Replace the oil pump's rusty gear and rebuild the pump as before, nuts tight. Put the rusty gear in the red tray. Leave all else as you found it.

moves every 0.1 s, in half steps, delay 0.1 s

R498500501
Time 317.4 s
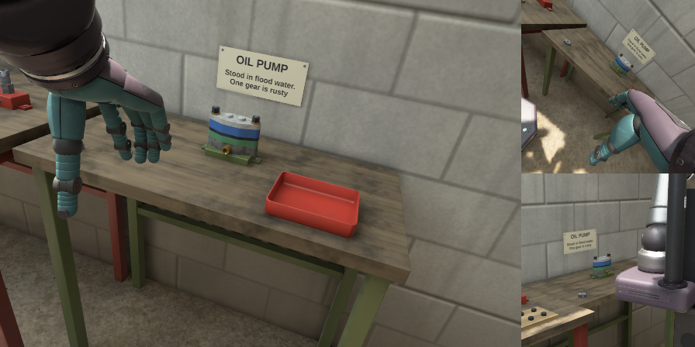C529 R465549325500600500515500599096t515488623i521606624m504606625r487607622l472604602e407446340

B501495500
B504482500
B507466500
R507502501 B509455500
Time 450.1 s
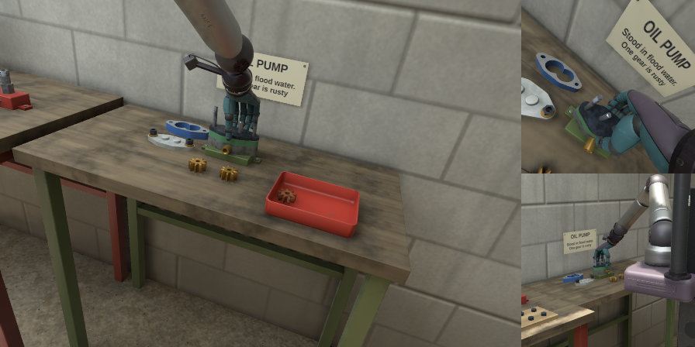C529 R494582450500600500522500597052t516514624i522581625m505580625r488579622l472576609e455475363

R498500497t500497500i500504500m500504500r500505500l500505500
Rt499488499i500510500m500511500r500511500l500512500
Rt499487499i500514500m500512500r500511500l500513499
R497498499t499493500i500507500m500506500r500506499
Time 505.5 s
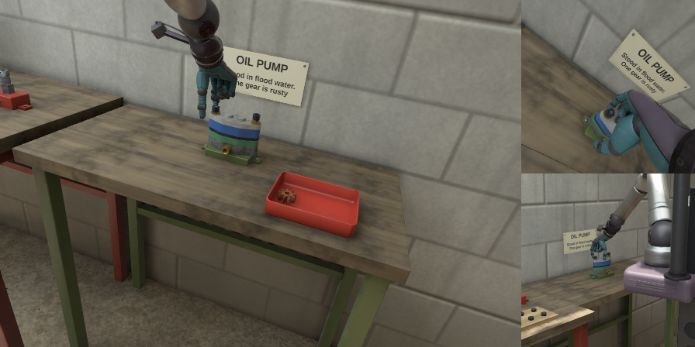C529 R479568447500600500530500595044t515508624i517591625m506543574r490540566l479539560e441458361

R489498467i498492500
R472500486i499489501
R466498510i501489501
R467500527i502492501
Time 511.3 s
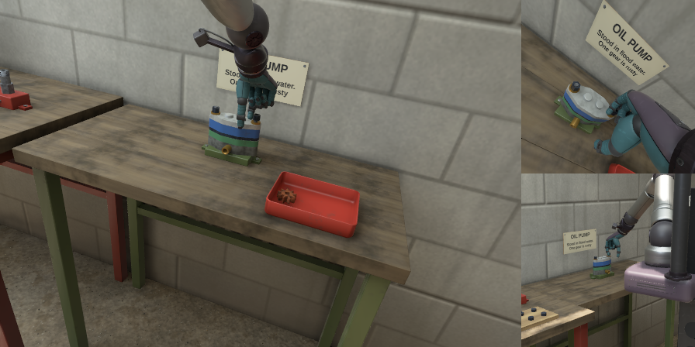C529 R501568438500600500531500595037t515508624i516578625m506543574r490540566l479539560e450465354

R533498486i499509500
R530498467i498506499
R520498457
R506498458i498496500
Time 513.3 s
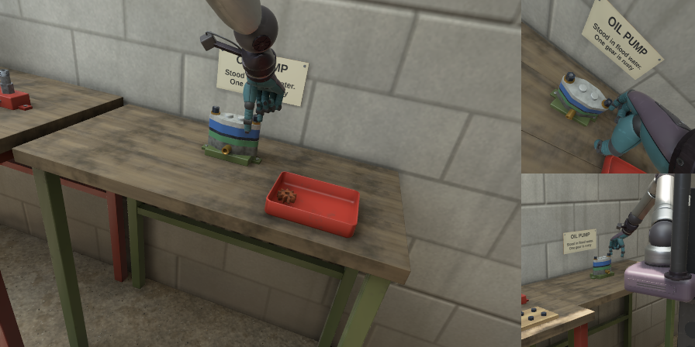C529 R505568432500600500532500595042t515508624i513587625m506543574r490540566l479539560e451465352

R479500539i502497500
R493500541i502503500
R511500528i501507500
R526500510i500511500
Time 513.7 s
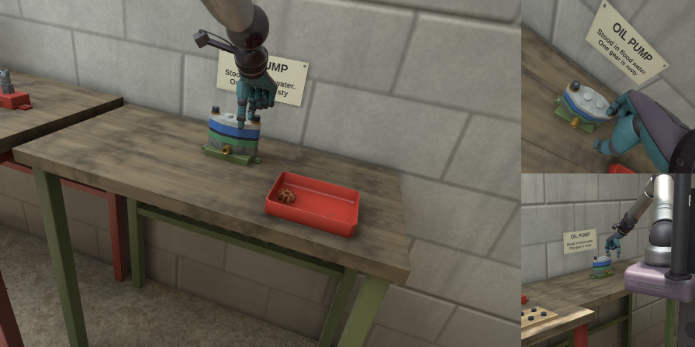C529 R501568438500600500531500595036t515508624i516575625m506543574r490540566l479539560e450465355

R533498489i499511500
R533498468i498509500
R522498458i498504500
R507498455i498498500
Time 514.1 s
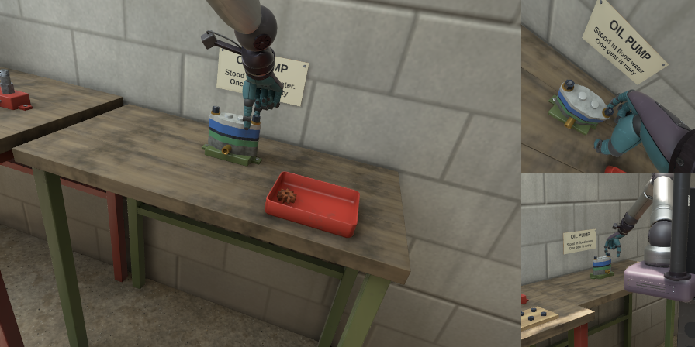C529 R505568437500600500530500595045t515508624i517594625m506543574r490540566l479539560e451467356

R487498468i498492501
R472500486i499489501
R465500511i501489501
R468500529i502492500
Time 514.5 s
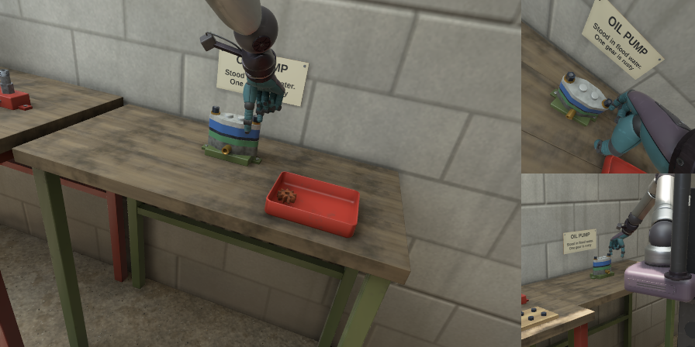C529 R505568432500600500532500595042t515508624i512587625m506543574r490540566l479539560e451465352

R478500542i502497500
R492500543i502502500
R511500533i501507501
R529500518i500511501
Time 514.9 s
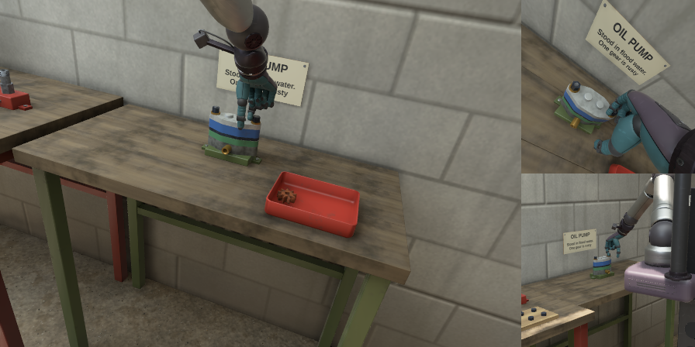C529 R501568438500600500531500595036t515508624i516575625m506543574r490540566l479539560e450465355

R528498505i499510500
Ri499509500
Ri498504499
Ri499500500
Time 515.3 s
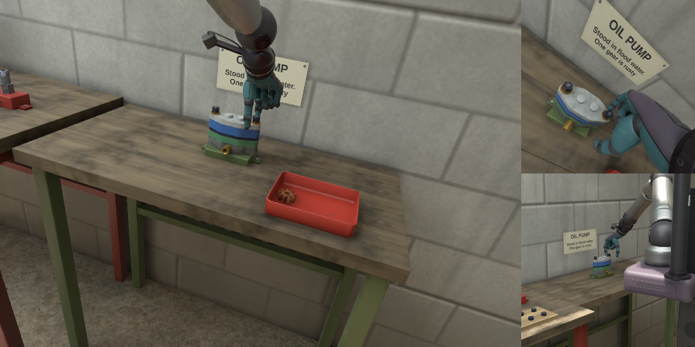C529 R505568440500600500531500595042t515508624i516588626m506543574r490540566l479539560e451467358

Ri500497500
Ri500497500
R503498489
R510498474
R512498459i500499500
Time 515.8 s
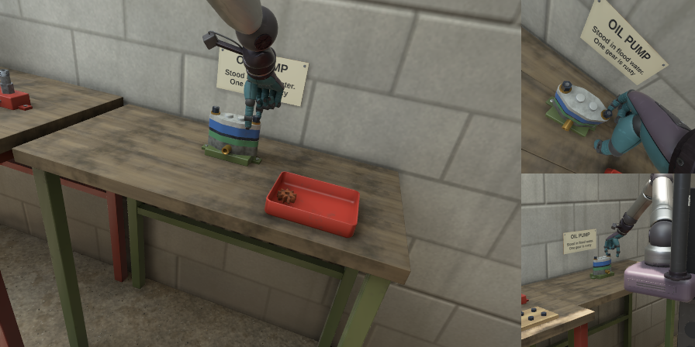C529 R506568439500600500531500595042t515508624i515587625m506543574r490540566l479539560e451467357

R502498455i500497500
R487500461i500494501
R472500479i501493501
R466500501i501494501
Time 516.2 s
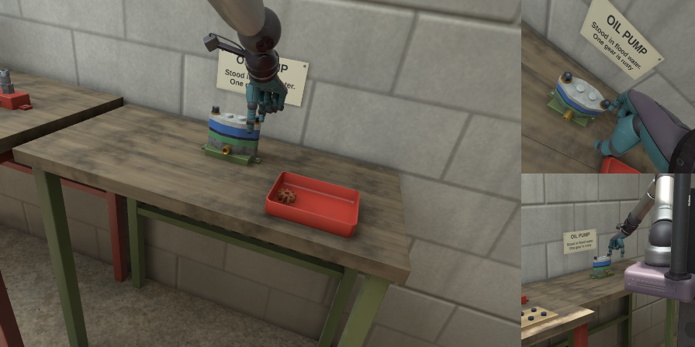C529 R506568433500600500531500595042t515508624i514586625m506543574r490540566l479539560e452466353

R469498522
R476498534i501500500
R488498541i501504500
R503496537i501508500
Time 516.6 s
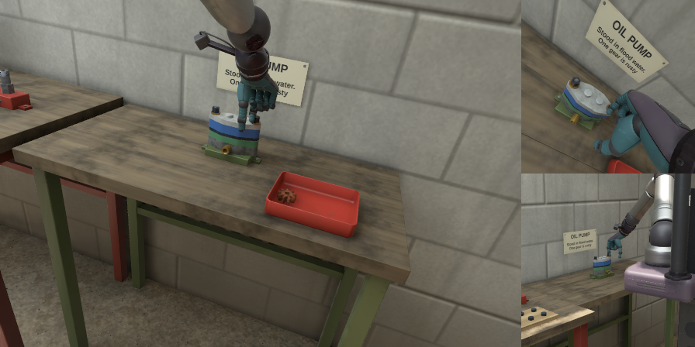C529 R502568436500600500531500595037t515508624i516576626m506543574r490540566l479539560e450465354

R514494529i500511500
R519486517i499511499
R518474508i498507499
R516472512i499501500
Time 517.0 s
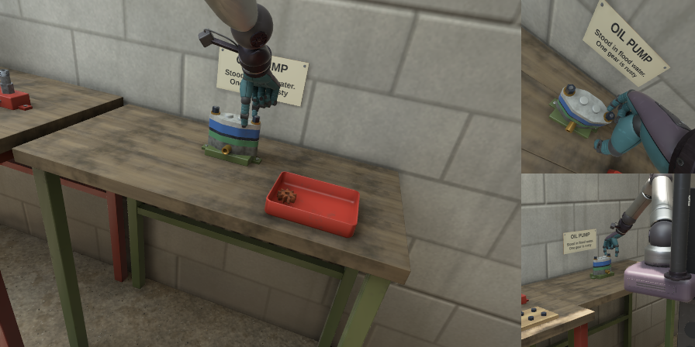C529 R504567441500600500531500595042t515508624i516587625m506543574r490540566l479539560e450466358

R517480527i499498500
R516490532i500497500
R509496525
hold
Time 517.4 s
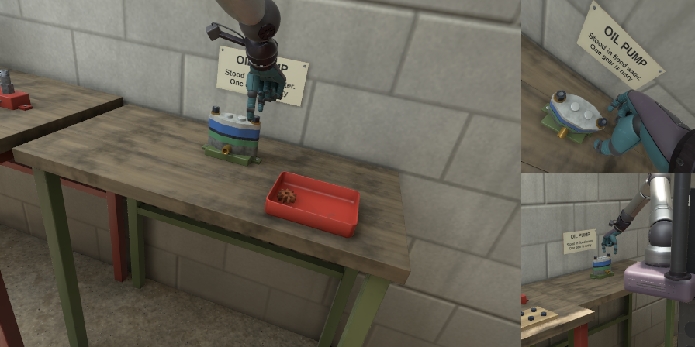C529 R506565444500600500531500595041t515508624i515586625m506543574r490540566l479539560e450467360

hold
hold
hold
R498500501500486500500t500511500i500487500
R499502498500472500500
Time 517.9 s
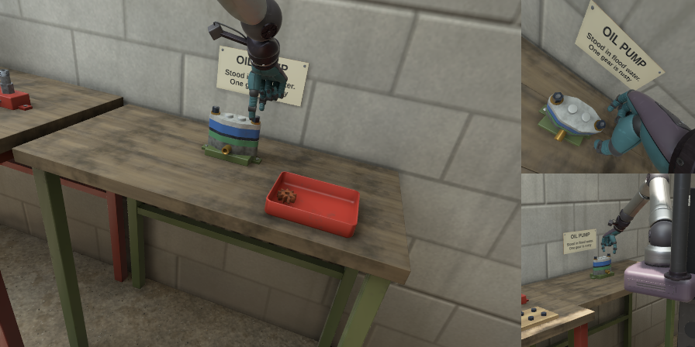C529 R507564445500600500531500595041t515508624i515586625m506543574r490540566l479539560e450468362

R499504498500458500500t500510500i500488500
R499504498500450500500t500508500
R499502498502444499500t500502500i500496500
R499504498502444499500t500503500
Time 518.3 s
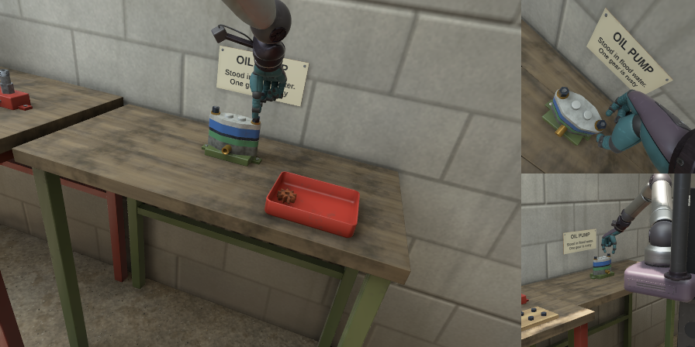C529 R507565445500600499512501599023t515520625i515572625m506543574r490540566l479539560e455473359

R498512497502452499500i500497500
R498520497500462500500t501509498i501491498m500500499r500500498l500500499
R498518497t500505499i500496499m500501500r500500499l499500500
R499510498501488502500t499500500i500502500m500500501
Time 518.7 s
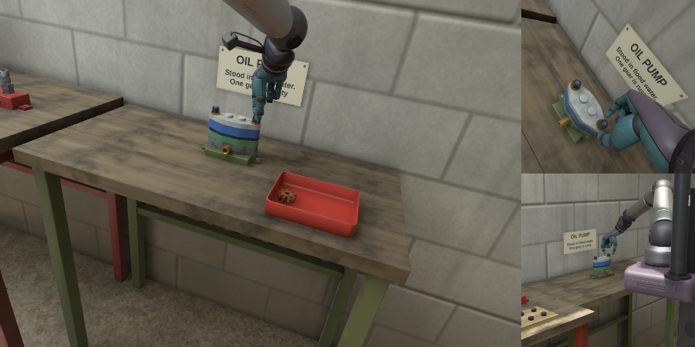C529 R507567445501600500485500599017t515524624i516568625m506543574r490540566l479539559e460481358

Rt499496501i499505501m500500501r500500501l500500501
Rt500497501
hold
hold
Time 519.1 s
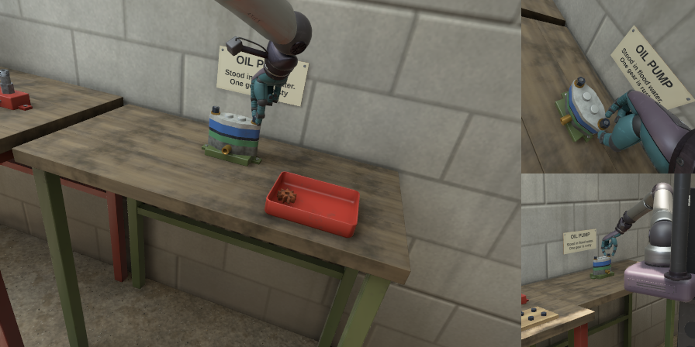C529 R507569445500600500480500598017t515524624i515569625m506544574r490540566l479539560e461483358

Rt500506500i500496500
hold
Rt500506500i500496500
Rt500505500i500496500
Rt500504500i500496500
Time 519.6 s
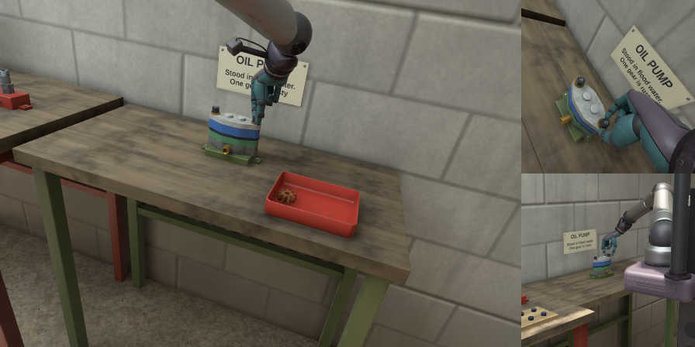C529 R507569445500600500480500598010t515529625i515566625m506543574r490540566l479539560e461483358

Rt500505500i500496500
Rt500505500i500495500
Rt501508498i501493498l500500499
Rt502525490i504476490m500500497r500500498l500500498
Rt505540478i508462478r500500497l501500497
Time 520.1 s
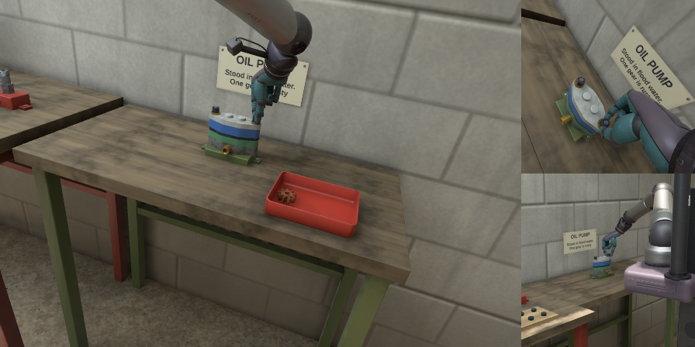C529 R507569445500600500480500598004t515534625i515562626m506543574r490540566l479539559e461483358

Rt507544473i510459473m500500497
Rt507544473i510458473m500500497r500500497l501501497
R497496499m500500497r500500497
Rm500500497l500500498
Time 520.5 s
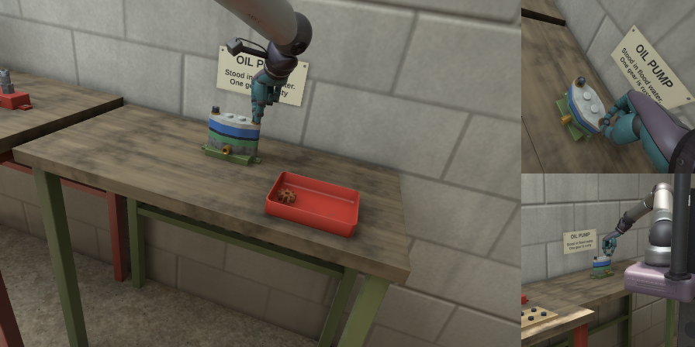C529 R507569445500600500480500598001t515537624i515561625m506544570r490540562l479540556e461483358

Rt507542474i510457473m500500497r500500497l500500498
hold
R496496500499504498500m500500497r500501497l500501498
R497496502499526498500
R497496502500550500500m500500497r500501498l500501498
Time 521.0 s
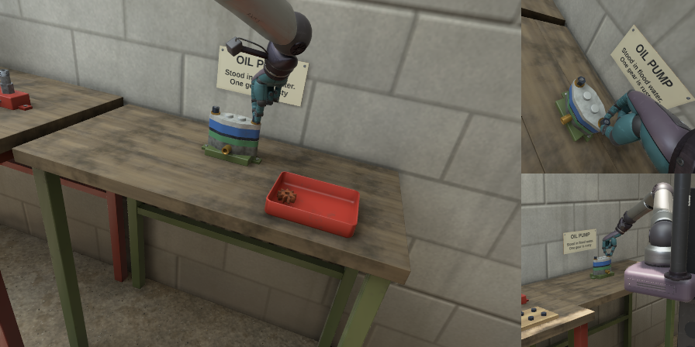C529 R507569445500600500481500598001t515537624i515562625m506544566r490540558l479540553e461483358

R497496502500568500500
R498496501500578500500
R498496501500582500500m500501499r499501499l500501499
R498496501500584500500
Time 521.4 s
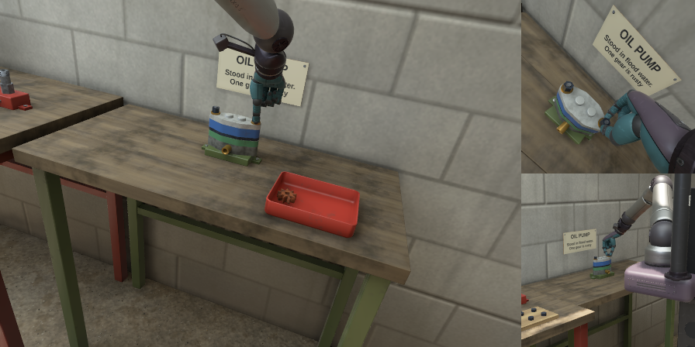C529 R507569445500600499516501599001t515537624i515561625m506544564r490541557l478541552e457475359

R498498501502584499500
R498498501501584497500r500502499
R500498500501584497500
R500498500499584498500
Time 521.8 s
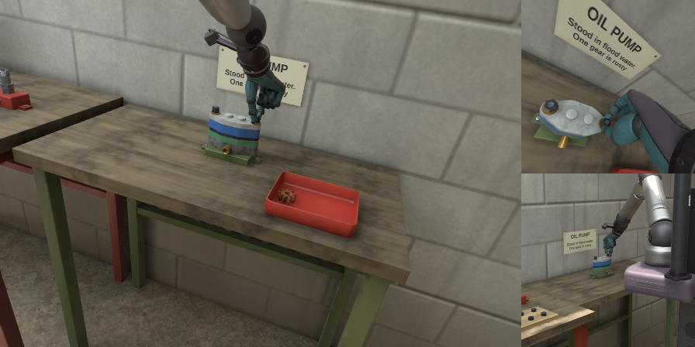C529 R507569445499600500558501582001t512537624i516561625m506545563r490543556l478542551e445466369

R502498499499584498500
R503496496499582498500t513542474
R503494496501568497500
R503494496501552497500
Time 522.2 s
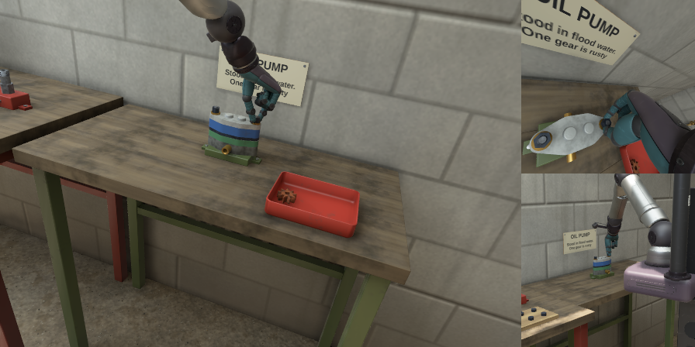C529 R506569446499600500587501549001t509537623i516561625m506545563r490543556l478542551e426465389

R503494496499538498500
R503494496499532498500t516542474
R503496496499530498500
R503496496499528498500
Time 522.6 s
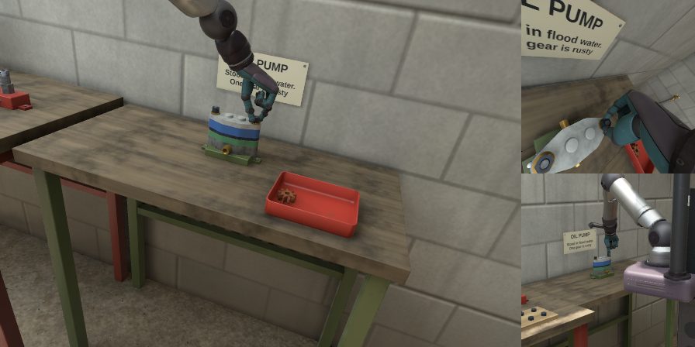C529 R506569446500600500596500529001t509537623i517561625m506545563r490543556l478542551e415470400

R502496495499528498500t518542473i509458474
R499498498500498500500
hold
hold
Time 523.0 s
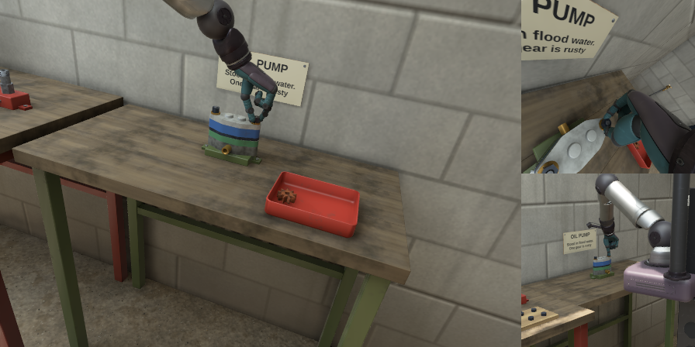C529 R506569446500600500598500521000t507538623i517561625m506545563r490543556l478542551e410473404

Rt521542473i509459475
hold
Rt519538479i507463480
Rt509517494i502483494
Rt500499500i500501500
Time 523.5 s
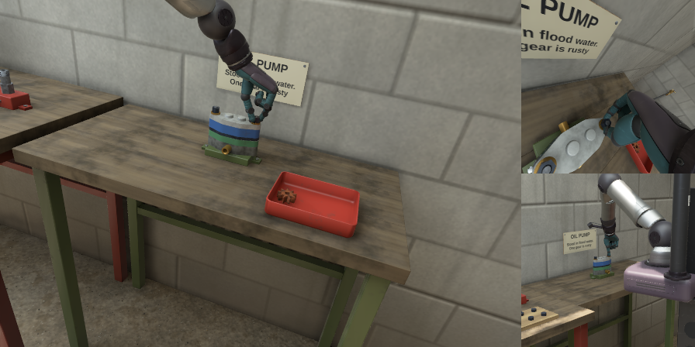C529 R507569446500600501597500525001t508537623i517561625m506545563r490543556l478542551e412472403

Rt500498500i500503500
Rt500496500i500505500
Rt504488500i499511500m500499504r500498504l500498503
Rt507487500i499512500m500498507l500499503
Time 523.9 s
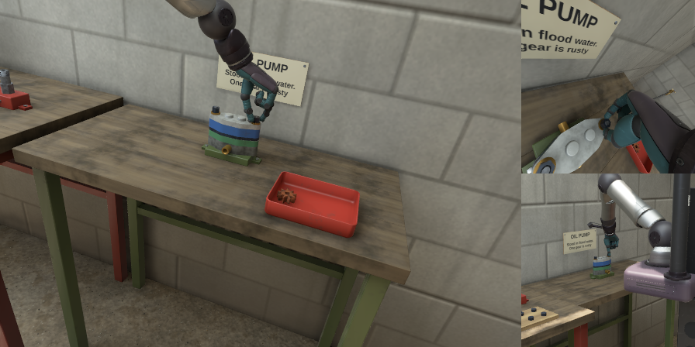C529 R507569446500600500597500524007t507533623i517565625m506545563r490543556l478542551e412472403

Rt506492501i499505501m500498508r500498507l501498506
R499498498t504498501i499498500m500500506r500500504l500500504
R497482499500496500500m500501504r500500504l500500503
R493466499500490500500m500501503r500500502l500500502
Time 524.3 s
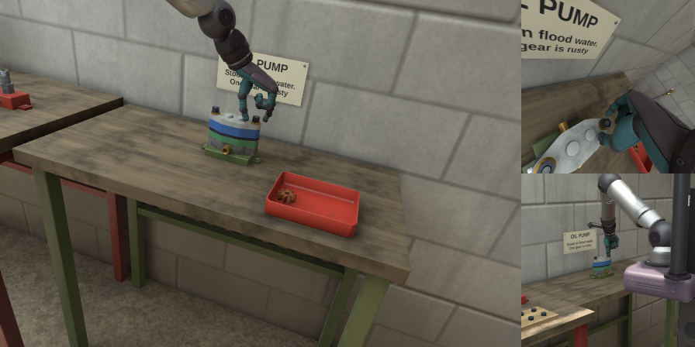C529 R507569446500600500597500524019t514523624i515571625m506543572r490541563l478540557e412472403

R485464502500472500500r500500502
R474476503500454500500r500500502
R467488507500440500500l501500501
R464492509500432500500r500499501
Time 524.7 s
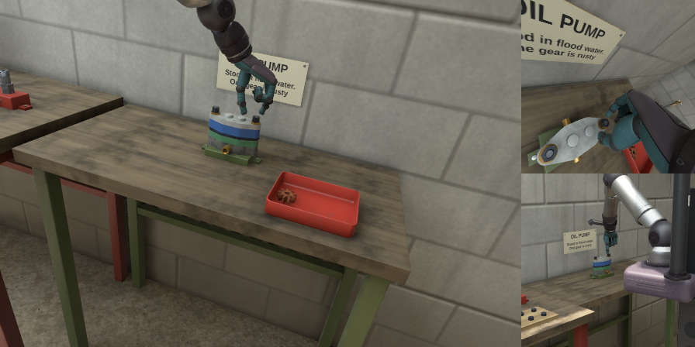C529 R504565446500600500592500540019t514523624i515570625m507544574r490541565l478540558e414466397

R462494510502430499500l500499501
R460494511502428499500l500499501
R461492513503428501500
R461494513501428502500
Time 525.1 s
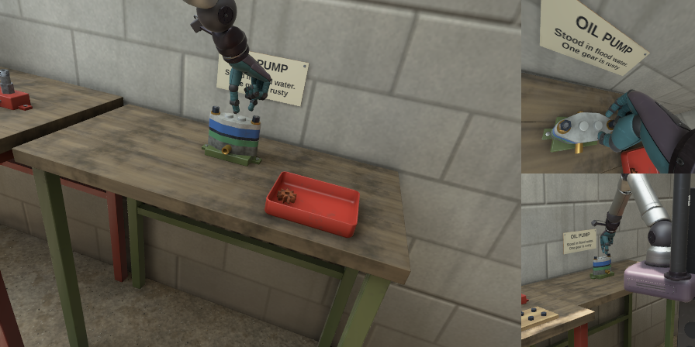C529 R498565448500600499570501571019t514523624i515570625m507544574r490540566l478539560e426459382

R462494510503428501500
R462494510502428499500
R462494510503428501500
R462494510501428502500
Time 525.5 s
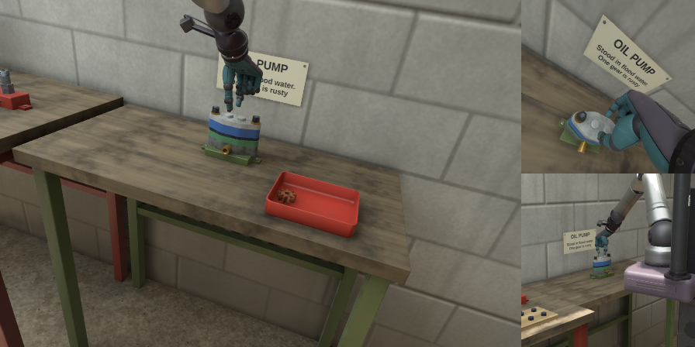C529 R492564450500600499537501593019t514523624i515570625m507544574r490540566l479539560e440460368

R462496510501428502500
R461498508500428500500
R461500508502430499500
R464502509502432499500
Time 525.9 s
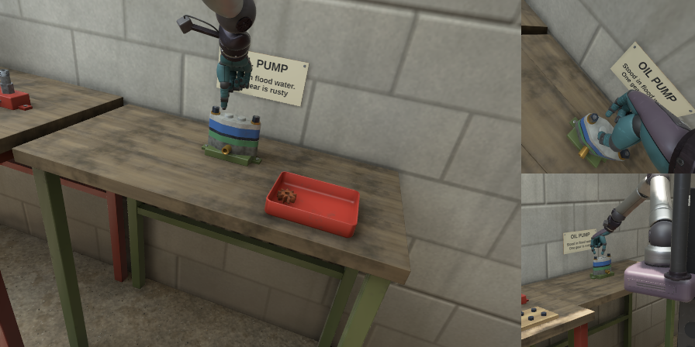C529 R486564452500600499498501600019t514523624i515570625m507544574r490540566l479539560e449466361

R472516507501448502500
R481530504501468502500
R489530501
R495520498
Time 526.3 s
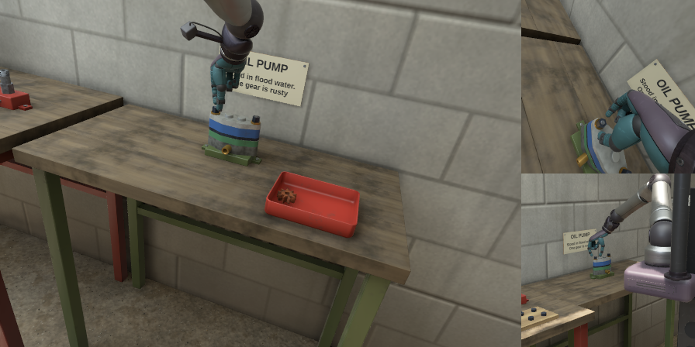C529 R482567454500600500471500596019t514523624i515570625m506544574r490540566l479539560e455473360

hold
hold
hold
hold
R496498500
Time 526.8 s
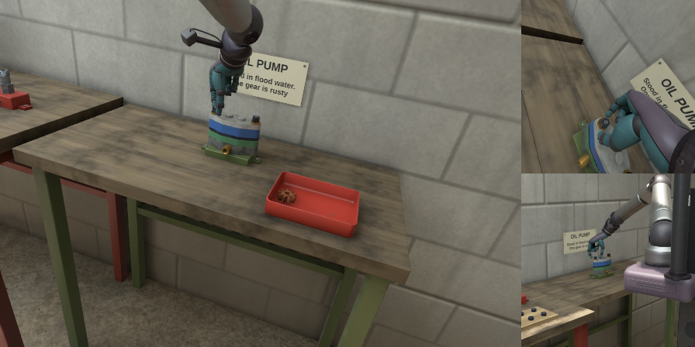C529 R482568453500600500470500595019t514523624i515570625m506544574r490540566l479539560e456475360

R495498498499498498500
hold
hold
R497498499500500500500
hold
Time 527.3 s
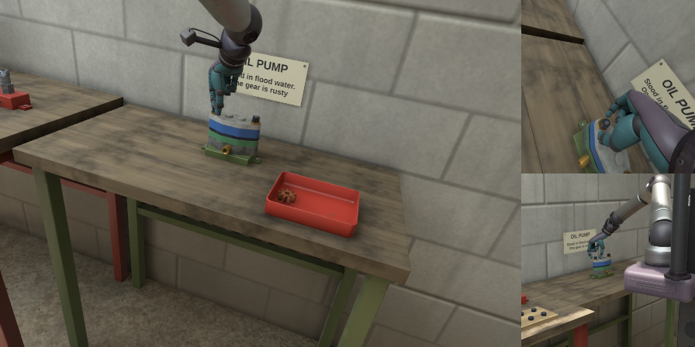C529 R481568454500600499469501595019t514523624i515570625m507544574r490540566l479539560e456475360

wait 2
Rt501505500i500496500
hold
Rt501505500i500496500
Rt500505500i500496500
Rt500504500i500496500
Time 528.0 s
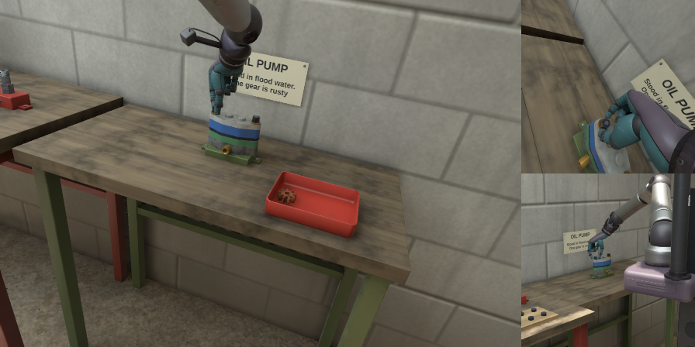C529 R481568454500600500469500595011t515529624i515566625m507544574r490540566l479539560e456475361

Rt500504500i500496500
Rt500504500i500496500
Rt500504500i500496500
Rt500507498i501493498
Rt502525490i504476490m500500498r500500498l500501498
Rt505539478i508463478m500500497r500500497l501500497
